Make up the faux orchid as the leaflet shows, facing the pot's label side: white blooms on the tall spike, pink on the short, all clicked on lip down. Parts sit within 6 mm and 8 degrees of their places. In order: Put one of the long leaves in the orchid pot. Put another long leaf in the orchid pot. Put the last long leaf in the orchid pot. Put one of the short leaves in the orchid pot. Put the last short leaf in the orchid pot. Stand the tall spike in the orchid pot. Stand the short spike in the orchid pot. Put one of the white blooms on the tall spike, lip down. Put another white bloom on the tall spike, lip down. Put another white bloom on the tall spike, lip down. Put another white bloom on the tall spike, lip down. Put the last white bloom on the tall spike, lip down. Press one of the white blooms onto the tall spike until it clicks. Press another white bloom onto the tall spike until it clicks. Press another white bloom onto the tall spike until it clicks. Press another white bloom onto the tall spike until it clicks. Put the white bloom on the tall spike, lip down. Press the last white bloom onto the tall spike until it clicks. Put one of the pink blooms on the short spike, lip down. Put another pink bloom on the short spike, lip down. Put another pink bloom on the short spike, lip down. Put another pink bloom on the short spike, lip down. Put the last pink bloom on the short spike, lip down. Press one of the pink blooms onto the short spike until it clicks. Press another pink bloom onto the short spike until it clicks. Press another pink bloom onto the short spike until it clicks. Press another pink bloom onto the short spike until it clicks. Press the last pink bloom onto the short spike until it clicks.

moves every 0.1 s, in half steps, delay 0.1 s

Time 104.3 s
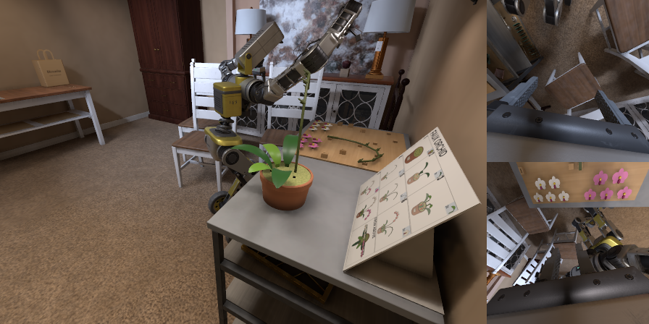C528 R601522551478589539462529412030e571517492 L532573678512599506457500590110e469546709

R508524508
R517548514498500502500e522526495
R530572513497502505500
R537586508496502507500
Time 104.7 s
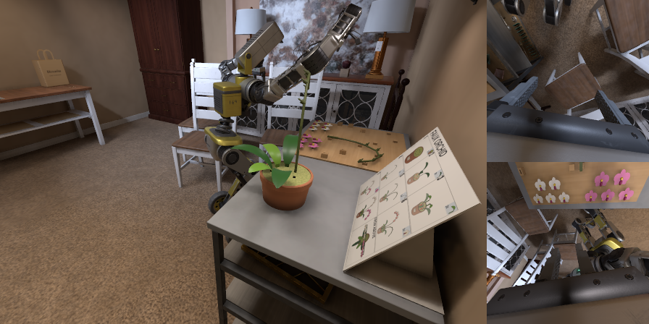C528 R604529553477590538462527412030e574522491 L532573678512599506457500590110e469546709

R539596499496502509500
R539596490495504511500
R539594482495506513500
R540592476495504513500e513530495
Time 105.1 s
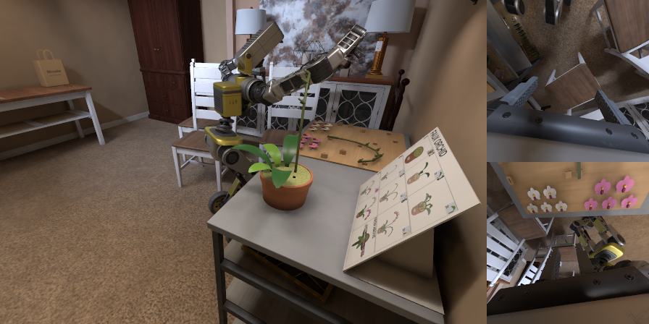C528 R612549552471589536458521412030e578530490 L532573678512599506457500590110e469546709

R543590471497504514500e515526499
R544590469498506516500
R544590467498506516500e525538508
R544588467497506514500
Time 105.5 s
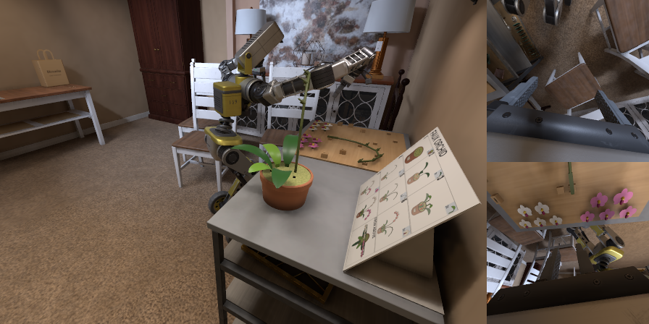C528 R621569546462585535452514413030e583537490 L532573678512599506457500590110e468546709

R544586469497504514500
R543588471497504514500
R543590473496504516500
R540590478499504514500
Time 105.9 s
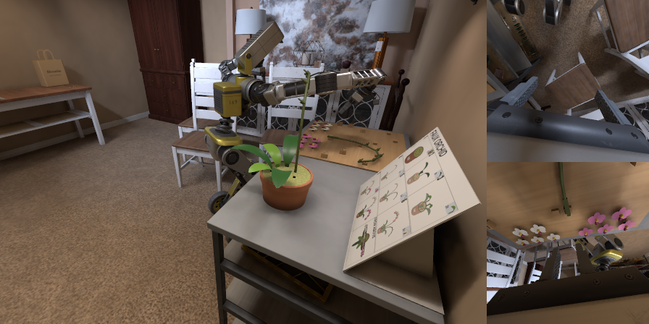C528 R631588539453581535448507415030e590543496 L532573678512599506457500590110e469546709

R530582484497504512500
R521570490498504510500
R512552494499502506500
R507536497
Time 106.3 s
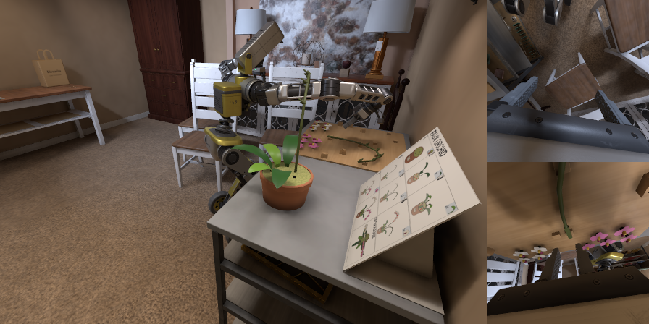C528 R636604536447577536446501416030e596551504 L532573678512599506457500590110e469546709

R502518498498500500500
hold
hold
hold
